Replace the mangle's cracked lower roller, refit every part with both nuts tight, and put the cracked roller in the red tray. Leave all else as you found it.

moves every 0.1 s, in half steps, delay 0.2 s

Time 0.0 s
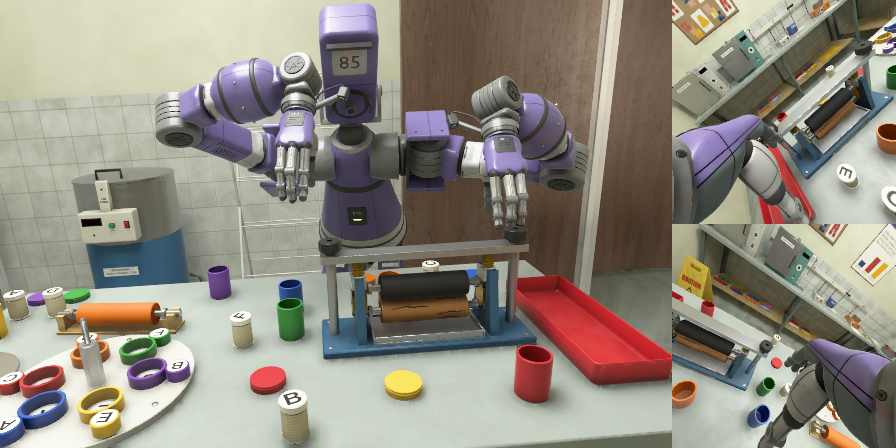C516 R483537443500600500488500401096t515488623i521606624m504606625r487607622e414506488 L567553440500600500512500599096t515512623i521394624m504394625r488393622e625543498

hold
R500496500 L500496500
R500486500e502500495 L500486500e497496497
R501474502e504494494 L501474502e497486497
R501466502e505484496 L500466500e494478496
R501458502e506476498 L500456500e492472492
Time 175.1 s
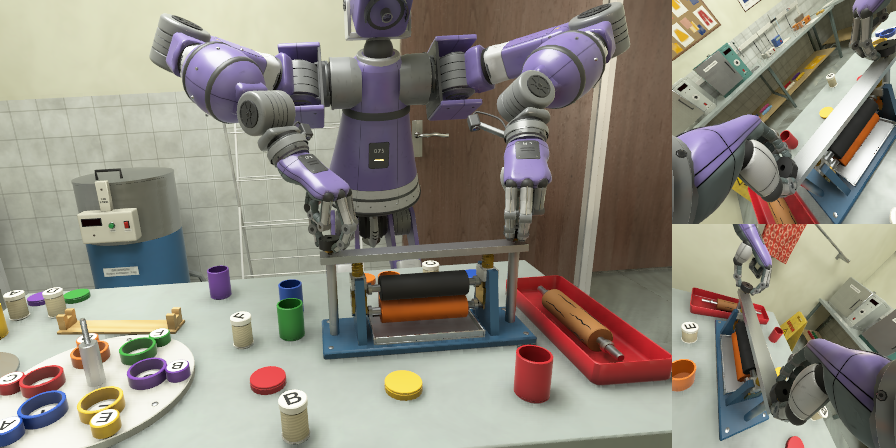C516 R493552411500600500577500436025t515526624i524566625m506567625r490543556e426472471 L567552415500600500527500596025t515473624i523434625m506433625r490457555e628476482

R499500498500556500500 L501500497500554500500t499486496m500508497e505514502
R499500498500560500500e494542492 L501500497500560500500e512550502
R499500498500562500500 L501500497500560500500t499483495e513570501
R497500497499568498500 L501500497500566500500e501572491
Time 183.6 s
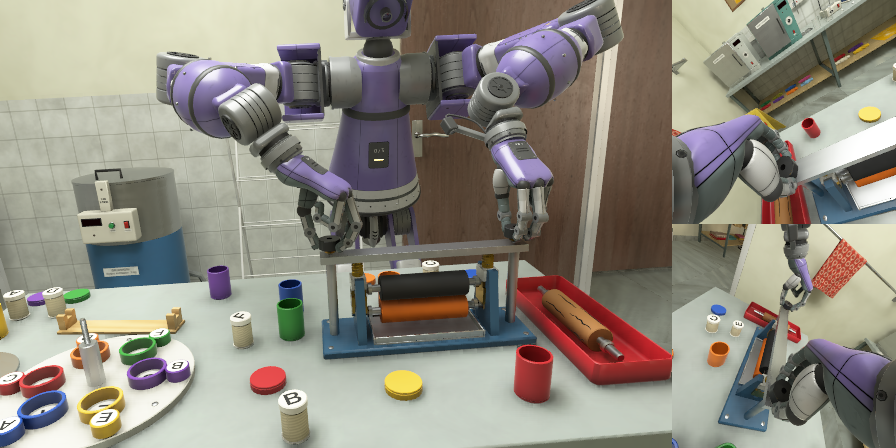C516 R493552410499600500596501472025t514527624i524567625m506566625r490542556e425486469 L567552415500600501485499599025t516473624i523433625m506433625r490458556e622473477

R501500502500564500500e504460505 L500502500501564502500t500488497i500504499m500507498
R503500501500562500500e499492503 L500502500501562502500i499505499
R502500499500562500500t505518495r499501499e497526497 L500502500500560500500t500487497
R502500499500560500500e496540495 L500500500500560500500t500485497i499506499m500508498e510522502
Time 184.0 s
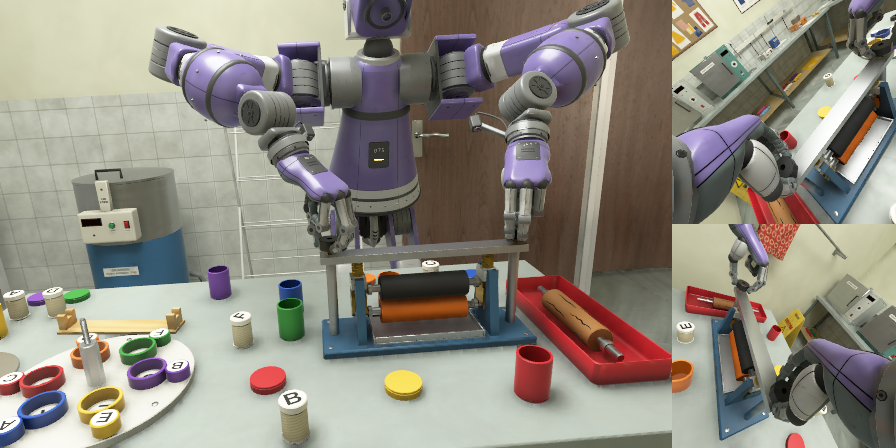C516 R493552410499600500571501429024t513527624i524567625m506566625r490542556e424476472 L567552415500600500535499594025t515473624i524433625m506433625r489457556e628473482

R502498499500558500500 L500500500500558500500t501483495m500508497e517554504
R501498497500558500500 L500502500500558500500t501482495i499507498m500509497e516570502
R502500499500566500500 L498502501500566500500t500486497i499504499m500506498e503576492
R502500499501580502500t506518495 L498502501500580500500t500485496i499505499m499507498
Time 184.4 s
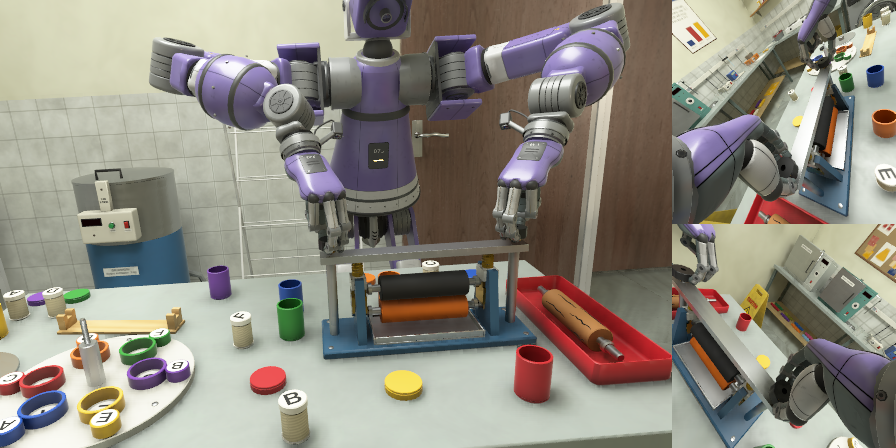C516 R493552410500600501539500408024t513527624i524567625m506566625r489543555e423481471 L567552415500600500567499574025t515474624i523433625m506433625r489457556e630478483

R501500497501592502500 L500502500500592500500t500483495i499506498m499508497
R501500497501602502500 L500502500500602500500t500481495
R501500497501606502500 L498502501500606500500t500482495i499507498
R501500497501606502500e590500455 L497502499500606500500
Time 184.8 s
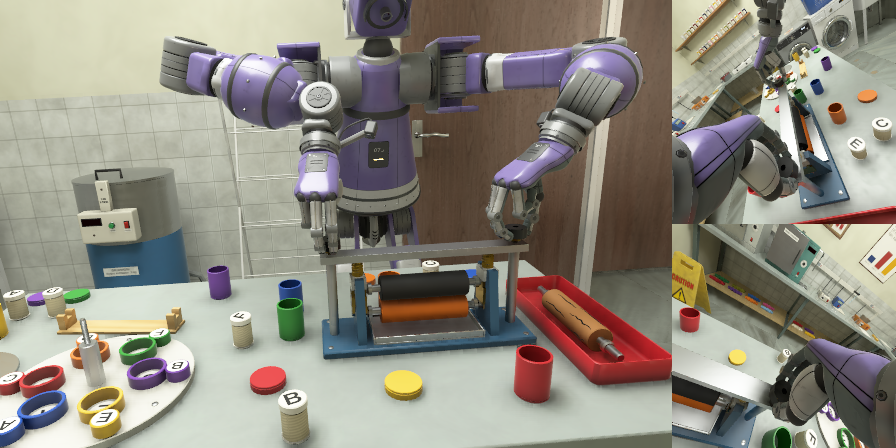C516 R493552410501600501479501402024t513527624i524567625m506566625r489543555e432482465 L567552415500600500597500522025t516474624i523433625m506433625r489457556e627491479

R501500497501610502500 L497502499502610499500
R501500497501608502500e584514468 L498502501501610497500e389496439
R502500499503606501500t507518495e583498475 L498502501500606496500
R502500499503608501500e585482481 L497502499498608496500
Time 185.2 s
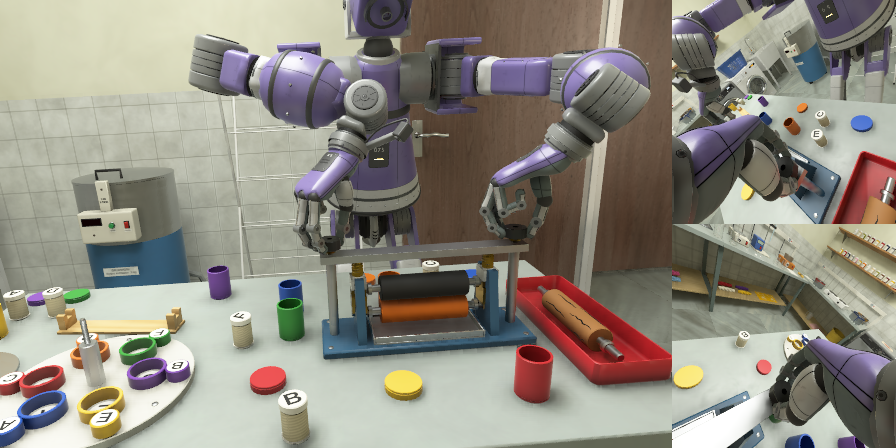C516 R493552410501600500422501437024t513527624i524567625m506566625r489543555e449483456 L567552415499600499590501457025t516473624i523433625m505433625r489457556e610496466

R501500497501604502500e579484486 L498502501501604497500
R501500497501584502500e560494492 L498500501501584497500t498482495
R501498497502562499500e541496495 L498500501500562496500
R499498498502532499500 L498500501500534496500
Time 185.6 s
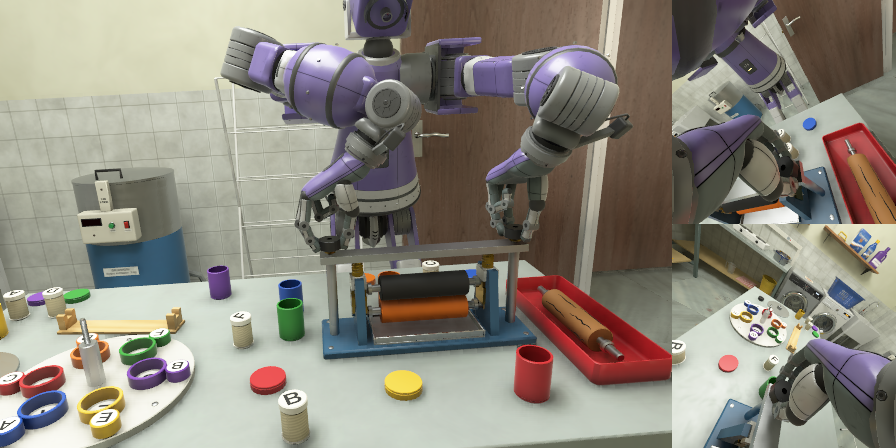C516 R493552411501600499402501518024t514527624i524567625m506566625r489543555e465482452 L567552415498600500526500403025t517474624i523434625m505434625r489457556e589494458

R499500498500510500500
hold
Ri498490497
Rt505512497i499493498m500495498 Lt498487497i500504499m501505499
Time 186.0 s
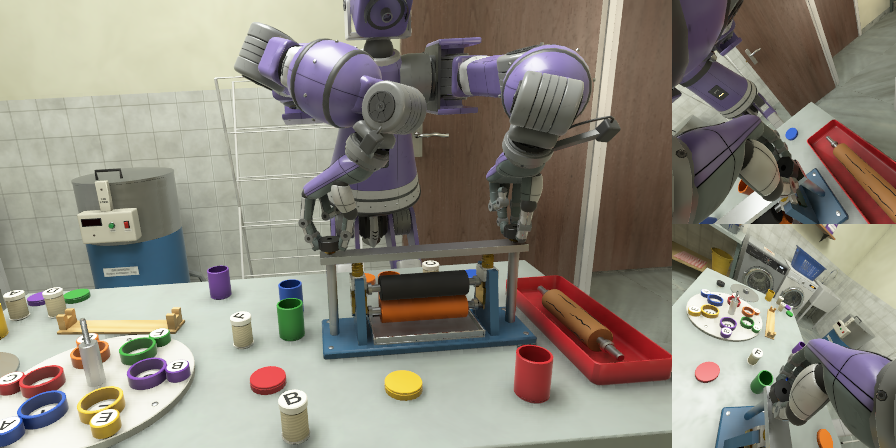C516 R493552410500600499410501545024t514527624i524567625m506566625r489543555e470481451 L567552415499600500498500400025t517474624i523434625m505434625r489457556e584494457

Rt501504500i500498500m500499500 Lt499496500i500501500m500501500
Rt500499500i500501500m500501500 L498500501499500498500t500501500i500499500m500499500
R499500498502498499500t500499500i500501500m500501500 L500502500499498498500t500501500i500498500m499499500
R499500498502492499500t501498500i500502500m500502500 L499502498499494498500t500501500i500498500m500498500
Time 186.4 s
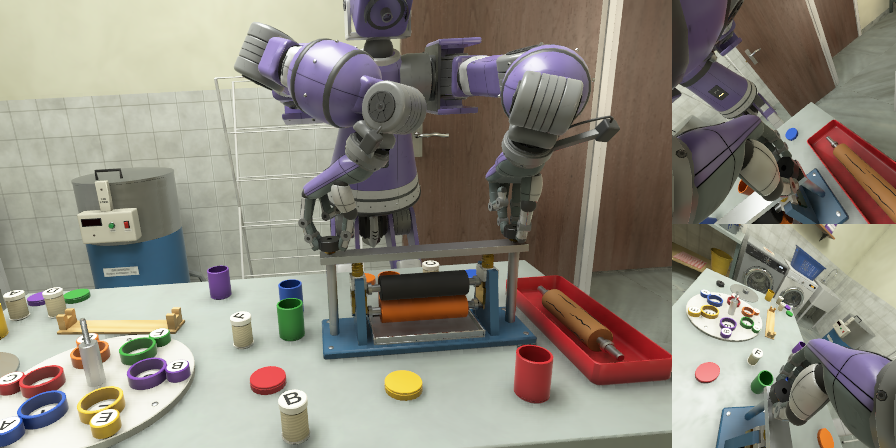C516 R493552410500600499411501545026t513526624i524568625m505567625r489543555e469481451 L567552415499600500498500400027t517476625i524434625m506434625r489457556e584494457

R500500500503474501500t501498500i500502500m500502500 L499500498498476496500t500501500i500497500m500497500
R500500500501452502500t501494500i500506500m500507500r500499502 L500500500499452498500t499505499i500494500m500492499r500501502
R501500502500426500500t501493500i500506500m501509500r501498506e471470508 L503500501500424500500t499506500i500491500m500492500r501502506
R501500502502406499500m501506500r501498507 L504500498500404500500t498505500i500494500r501503507
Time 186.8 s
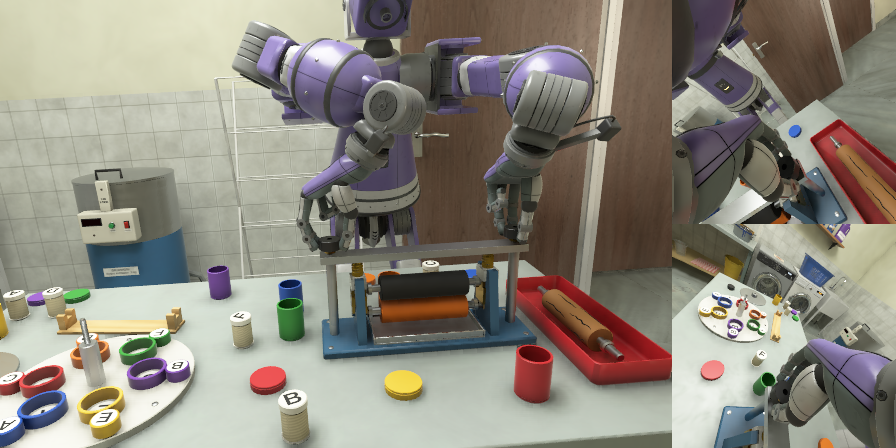C516 R493552410500600499407500537030t513524624i524570625m505569625r489543555e469480451 L566553415500600500506500400031t517477625i524431625m506432625r489457556e585494457

R501498502500396500500r501498506e449460518 L502498499500396500500i500498500m501497500r500502506e598496532
R500500500500396500500r500499505 L500500500500394500500r500501504
R500498500500396500500 L501498502500394500500r500500503
R501500502500394500500 L501500502500394500500e606490566
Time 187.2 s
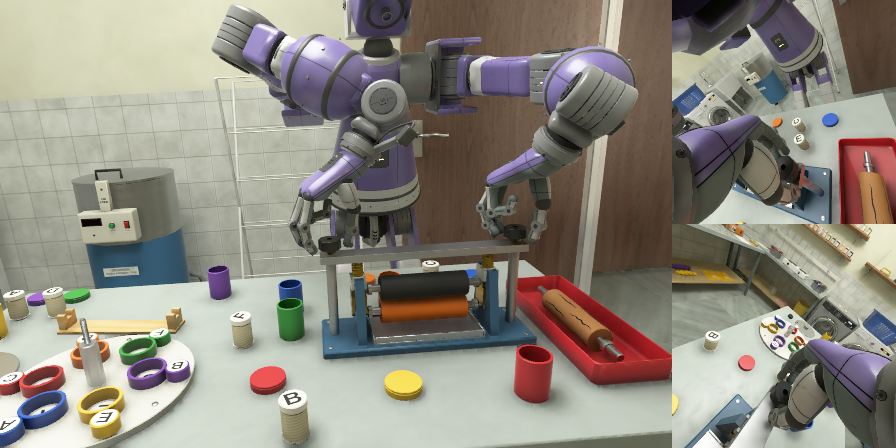C516 R493552410500600500407500464044t514517624i524576625m506577625r490540563e460473454 L567553415501600500572499430044t515483625i524424625m506424625r490460563e600495462

R499502503500394500500r500500501e408506535 L500500500498394501500
R498500501500396500500 L500498500499394503500
R500498500499404498500e410526543 L500498500499400503500e558470555
R499498498499408498500 L500498500498406501500e541450545
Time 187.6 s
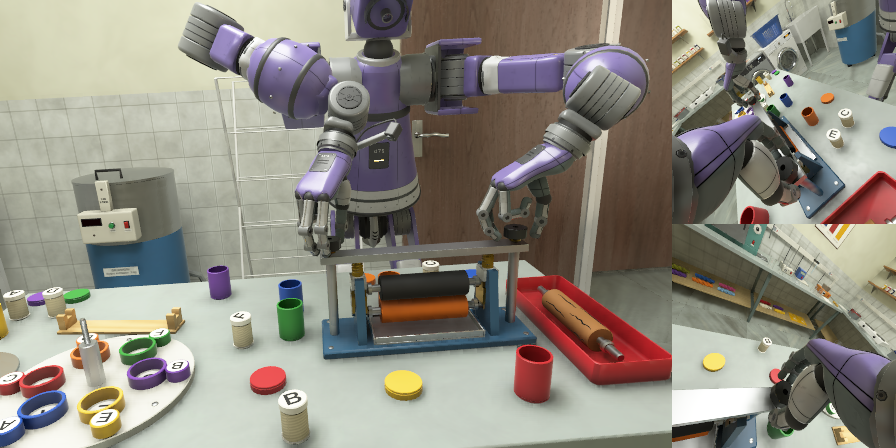C516 R493552410500600500451500413044t514517624i524576625m506577625r490540565e444471460 L567553415502600500600499491044t515483625i524424625m506423625r490460566e621493474

R497502497500418500500 L500500500498416501500
R497504499502430499500 L501502502498428501500
R499500498502436499500 L501498502500436500500
R499500498500438500500 L499500503501438502500e502492504
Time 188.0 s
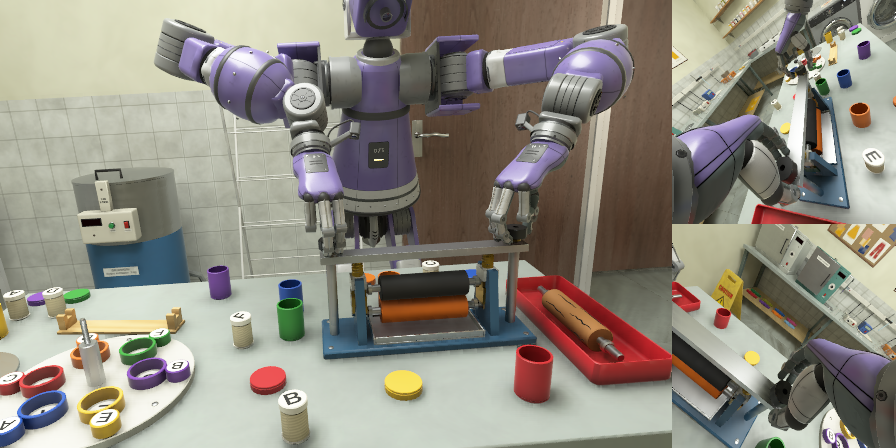C516 R493552410499600500522500403044t514517624i524576625m506577625r490540566e429474468 L567553415501600500579499562044t515483625i524424625m506423625r490460566e631484483

R499500498500440500500 L497500499501440502500e505522502
R499500498500442500500 L501500497500440500500e504538498
R499500498500440500500e485542504 L501500497498438501500
R499500498500436500500e479574502 L501498497498434501500
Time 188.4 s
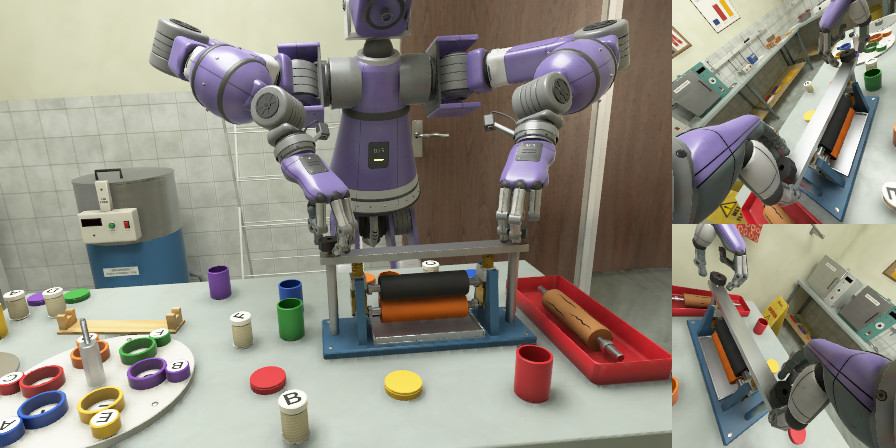C516 R493552410499600501563501422044t514517624i524576625m506577625r490540566e425473471 L567553415500600501544499590044t515483625i524424625m506423625r490460566e632482484

R498502501500430500500e490584496 L499500498500430500500
R500498500499426498500 L497498499500426500500
R498502501500412500500 L500502500500414500500
R502500499500400500500 L500500500500402500500
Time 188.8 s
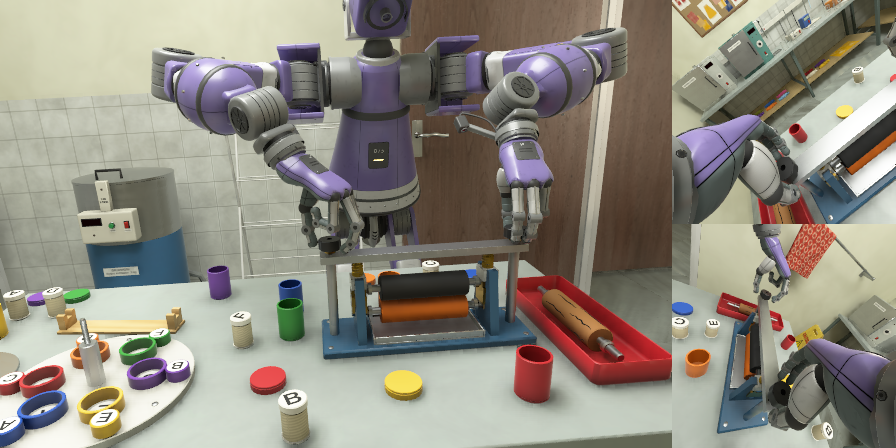C516 R493552410499600500591501460044t514517624i524576625m506577625r490540566e423485471 L567552415500600500497500600044t515483625i524424625m506423625r490460566e629486481

R503502501500394500500 L500502500502396499500e425506443
R503500501500392500500 L499502498502392499500e415502443
R502500499500390500500 L500502500501392497500
R500502500500392500500 L499502503502394499500e414490456
